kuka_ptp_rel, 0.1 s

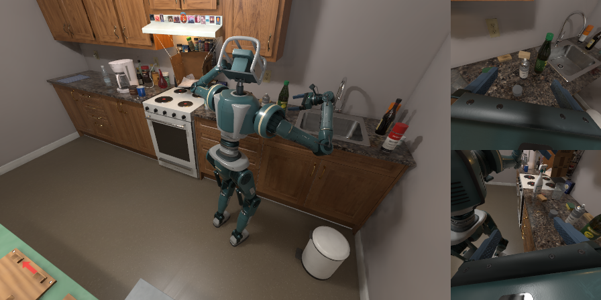R joints 50 46 -20 108 -51 89 -64, 378 -140 1227, -22 90 -37, 88 34 33, 110. L joints 38 79 17 142 -99 87 36, 374 302 1310, 89 -12 -44, -19 -97 -12, 110. Torso joints 460. Base. Camera -716 -719 1698, 54 60 -59, 75 -66 1

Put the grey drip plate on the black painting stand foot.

; hold
